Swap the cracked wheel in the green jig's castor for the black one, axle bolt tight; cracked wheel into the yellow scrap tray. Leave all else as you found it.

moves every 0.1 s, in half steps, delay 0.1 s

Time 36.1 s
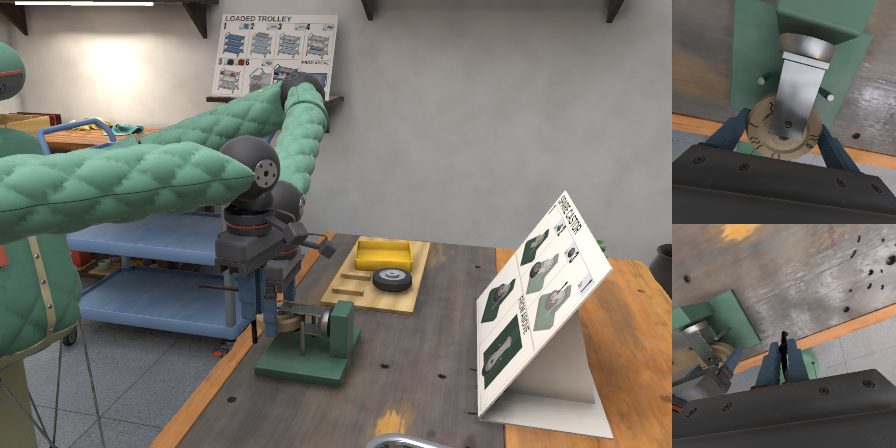C518 R469600442500600500460500408012e369542364 L472626486501600500476500403089e475535608

L430490532502502502500e493496517
L459480558502506502500e486506551
L491470586500510500500e476520589
L515466601500512500500e469530609
L525472601500512500500e466536604
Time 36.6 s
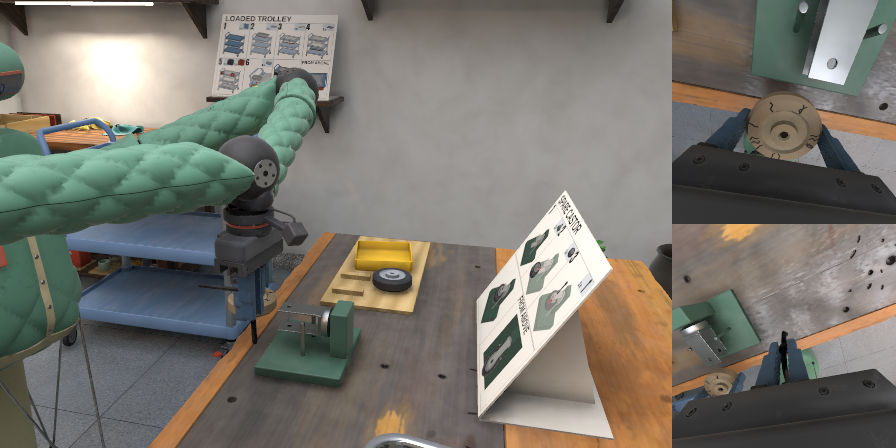C518 R469600442501600500460500408012e370542364 L462622501500600500471500404089e469537627

L540482593502512500500e469544596
L551490589502514500500e470552589
L562498586502516500500e470552578
L566502585500516500500e469552570
L570502585500516500500
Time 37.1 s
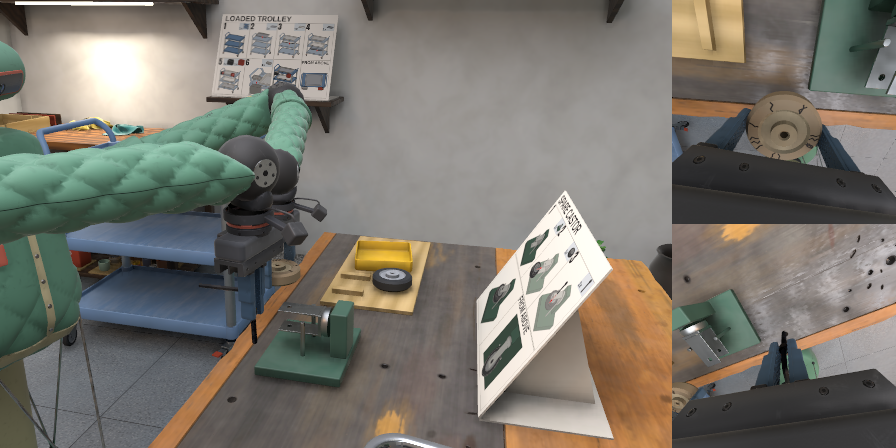C518 R469600442500600500460500408012e369542364 L475620525500600500459500409089e459550652

L570504584500514498500e475570557
L570504584502514498500
L568504583502516498500
L570502584500516498500
L568502583500514498500
